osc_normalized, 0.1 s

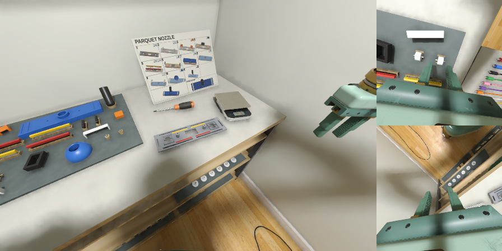R 452 -360 154, -1 -1 -100, 0 100 -1, 40. L 311 644 73, 0 0 -100, -54 84 0, 34. Base. Head 2 47. Camera 225 3 404, 69 3 -73, 4 -100 0

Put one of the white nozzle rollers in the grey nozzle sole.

[0.000, 0.000, 0.000, 0.000, 0.000, 0.000, 0.27, 0.000, 0.000, -0.005, 0.000, 0.000, 0.000, 0.39, 0.000, 0.000, 0.000, 0.000, 0.000]
